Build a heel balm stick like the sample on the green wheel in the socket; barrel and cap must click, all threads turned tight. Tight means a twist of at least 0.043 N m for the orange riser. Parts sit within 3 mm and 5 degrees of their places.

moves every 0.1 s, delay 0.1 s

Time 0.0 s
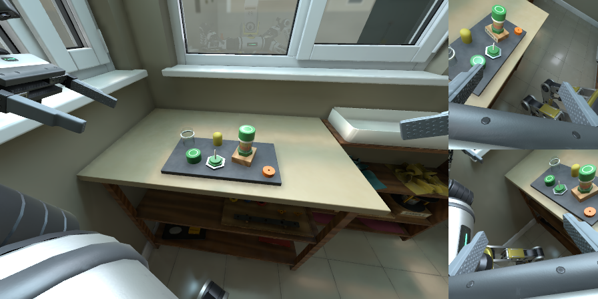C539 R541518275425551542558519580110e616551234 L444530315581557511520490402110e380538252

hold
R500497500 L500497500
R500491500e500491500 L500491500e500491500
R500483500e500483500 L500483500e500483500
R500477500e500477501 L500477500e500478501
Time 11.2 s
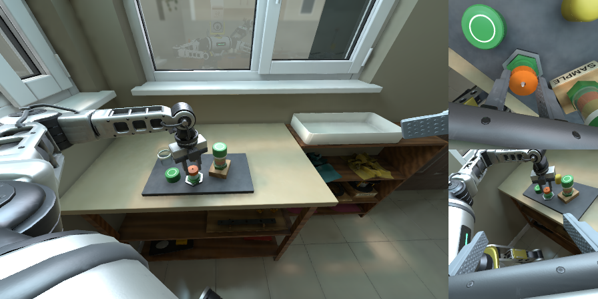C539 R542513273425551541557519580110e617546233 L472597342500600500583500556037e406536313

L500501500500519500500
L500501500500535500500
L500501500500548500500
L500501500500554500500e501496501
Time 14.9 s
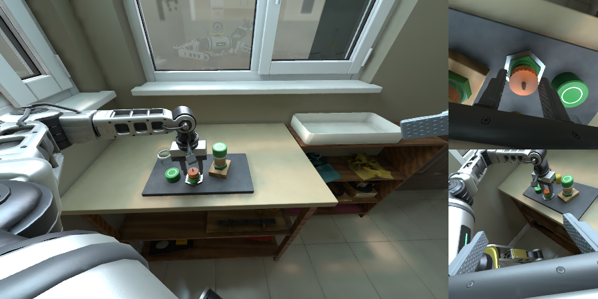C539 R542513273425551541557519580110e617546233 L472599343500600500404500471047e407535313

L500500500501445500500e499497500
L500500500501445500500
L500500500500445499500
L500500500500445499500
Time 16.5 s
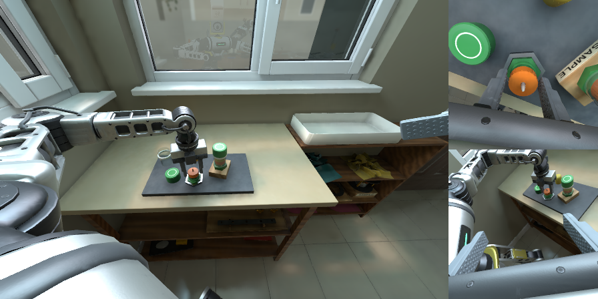C539 R542513273425551541557519580110e617546233 L472599343500600500593500538047e406537313

L500500500500445500500
L500500500500445500500
L500501500500445500500
L500500500500449500500
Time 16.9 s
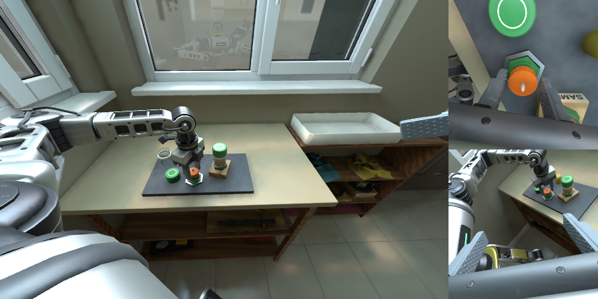C539 R542513273425551541557519580110e617546233 L472599343500600500534500594047e406537313

L500500500500469500500
L500500500500489500500
hold
hold
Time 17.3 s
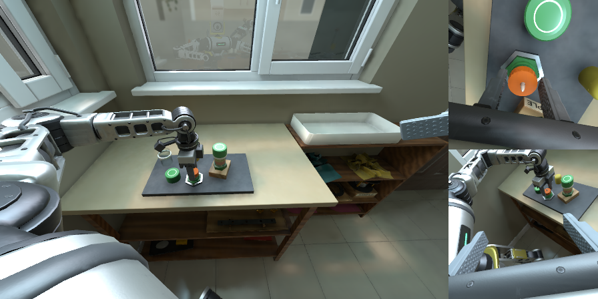C539 R542513273425551541557519580110e617546233 L472599343500600500496500600047e406537313

L501500499500517500489
L501500499500535500500
L500500500500546500500
L500500500500552500497
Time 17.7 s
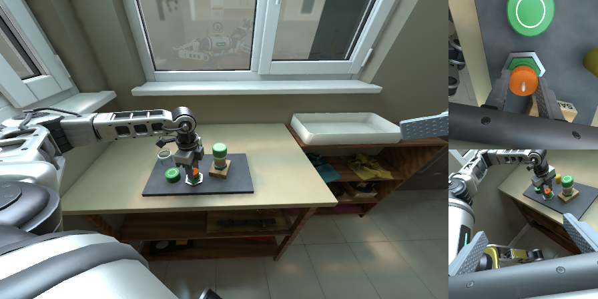C539 R542513273425551541557519580110e617546233 L472599342500600500530500595036e406537313

L500500500500554500500e500495501
L500500500500555500496
L500500500500555500509
L500501500500555500500
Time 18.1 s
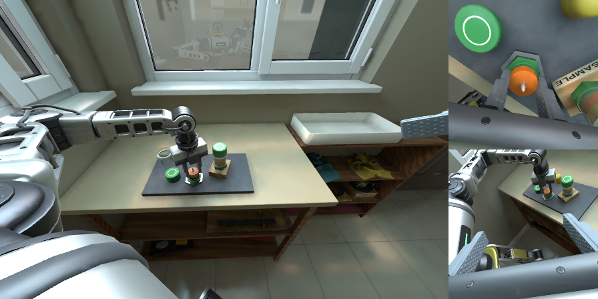C539 R542513273425551541557519580110e617546233 L472599342500600500594500533036e406536313

L500501500500555500500
L500500500500555500500
L500500500500555500500
L500501500500555500500
